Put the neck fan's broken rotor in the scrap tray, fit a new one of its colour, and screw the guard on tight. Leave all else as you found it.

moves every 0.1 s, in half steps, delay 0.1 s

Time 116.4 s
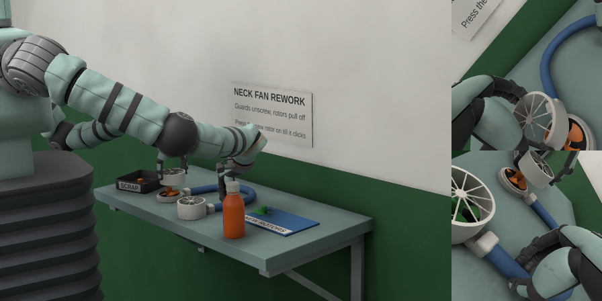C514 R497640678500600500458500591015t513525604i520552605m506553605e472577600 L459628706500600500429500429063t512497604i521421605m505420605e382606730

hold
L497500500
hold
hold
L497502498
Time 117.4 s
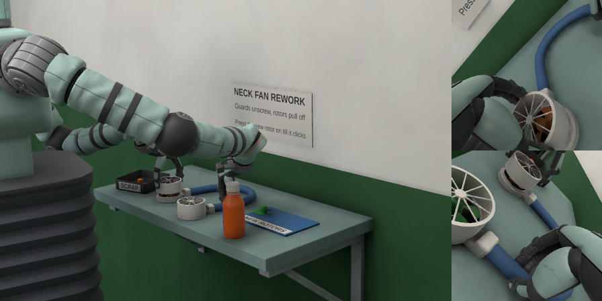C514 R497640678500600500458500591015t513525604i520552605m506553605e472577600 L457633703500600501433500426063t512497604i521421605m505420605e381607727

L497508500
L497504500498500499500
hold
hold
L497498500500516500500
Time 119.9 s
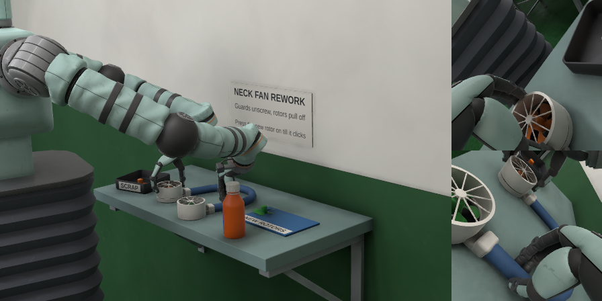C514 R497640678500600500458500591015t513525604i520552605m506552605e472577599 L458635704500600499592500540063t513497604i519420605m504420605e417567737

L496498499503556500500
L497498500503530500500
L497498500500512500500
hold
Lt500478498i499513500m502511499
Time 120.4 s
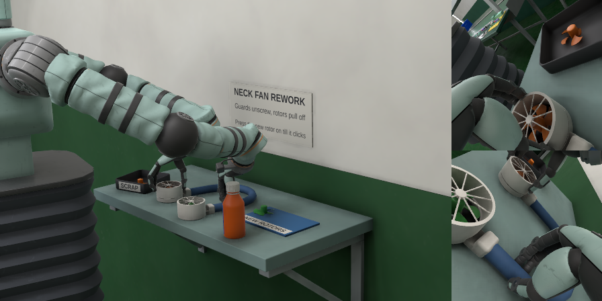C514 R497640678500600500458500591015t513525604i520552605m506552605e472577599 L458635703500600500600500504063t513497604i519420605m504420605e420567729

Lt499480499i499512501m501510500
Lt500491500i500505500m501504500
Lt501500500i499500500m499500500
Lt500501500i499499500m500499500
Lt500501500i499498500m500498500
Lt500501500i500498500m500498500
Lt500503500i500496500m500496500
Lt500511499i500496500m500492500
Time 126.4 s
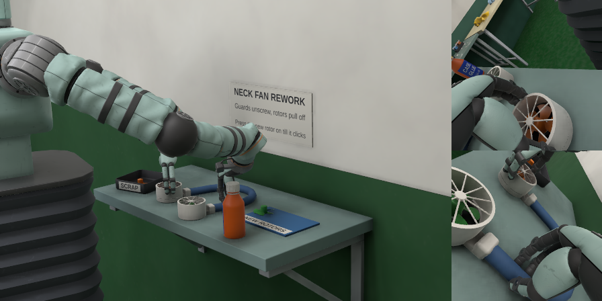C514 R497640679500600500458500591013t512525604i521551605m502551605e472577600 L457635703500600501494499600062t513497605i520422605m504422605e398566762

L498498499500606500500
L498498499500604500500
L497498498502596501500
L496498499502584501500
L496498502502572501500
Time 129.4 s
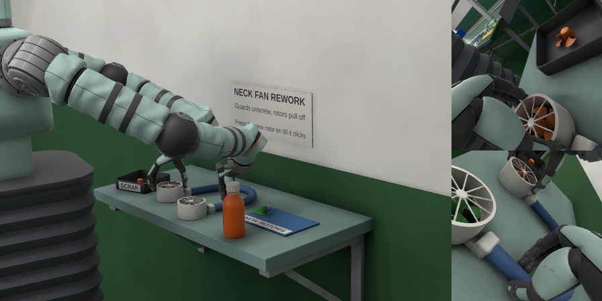C514 R497640678500600500458500591020t512522604i515555605m504554604e472577599 L457635703500600500600500495069t524502604i518420606m503422605e420565729

Rt500492500i503508500 Lt492506500i501494499
Rt500496500i503504500m501505500 Lt494502500m502495500
Ri503501500 Lt496499500
Ri502501500
R497494500 L497496500
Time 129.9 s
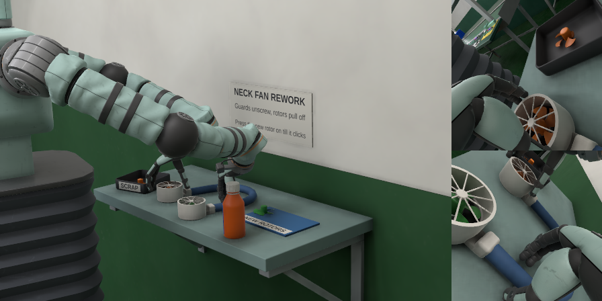C514 R497640678500600500458500591038t512513604i519564605m505564605e472577599 L457635703500600500600500495080t514509604i519412605m505412606e420565729

R497488500 L497488500t499500500
R497480500i501500500 L496476502
R497466500 L493464503500496500500i501500500
R497454498500502500500 L488454504500488500500
R495446494500506500500t500501500 L478450511500472500500
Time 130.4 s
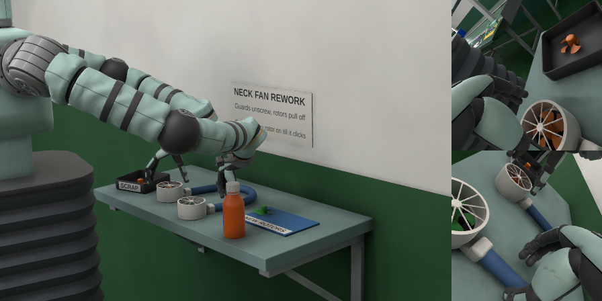C514 R497635678500600500458500591039t512513604i520564605m505565605e473575598 L457630704500600500600500497080t513509604i520412605m505412606e421563732

R493444485500512500500 L467452519500456500500
R492442470500526500500 L460456523499444502500
R489440453499540502500 L456458525499436502500
R485442441499548502500 L454460524499436502500
R484450442502548501500 L459464520499442502500
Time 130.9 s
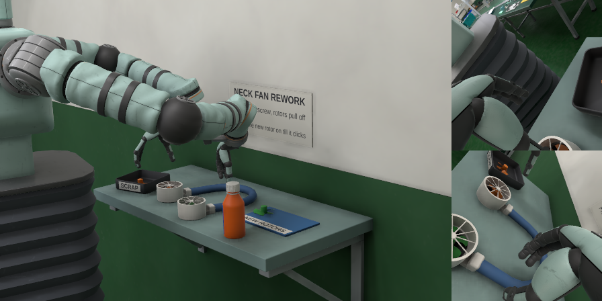C514 R496620670501600500482500598038t512514604i520564605m505565605e475566584 L448618709500600501590499544080t513509604i520412605m505412606e413555751

R487464459502536501500 L471472514500458500500
R491478474499522502500 L481482509499474502500
R495488489499510502500 L493492507499488502500
hold
hold
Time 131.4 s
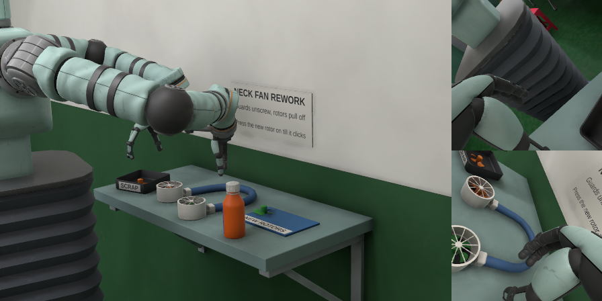C514 R494613662500600500506500600038t512514604i520564605m505565605e472558570 L442613712500600501574500567080t513509604i520412605m505412606e403552763

hold
hold
hold
hold
hold
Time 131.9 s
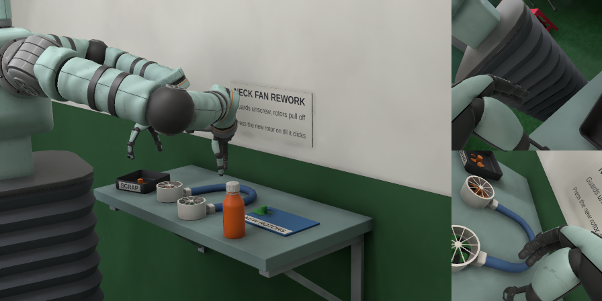C514 R494613662500600500506500600038t512514604i520564605m505565605e472558570 L442613712500600500574500567080t513509604i520412605m505412606e403552763

hold
hold
hold
hold
hold
hold
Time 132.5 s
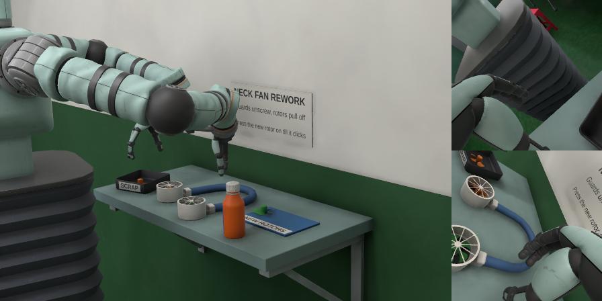C514 R494613662500600500506500600038t512514604i520564605m505565605e472558570 L442613712500600500574500567080t513509604i520412605m505412606e403552763

hold
hold
hold
hold
hold
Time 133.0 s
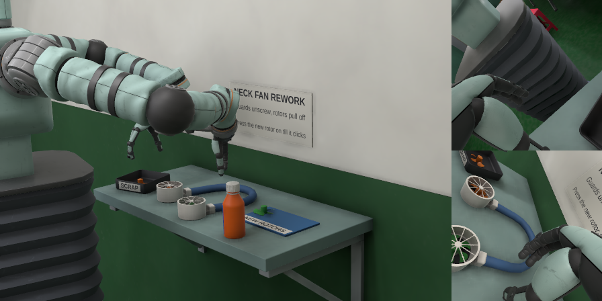C514 R494613662500600500506500600038t512514604i520564605m505565605e472558570 L442613712500600500574500567080t513509604i520412605m505412606e403552763

done
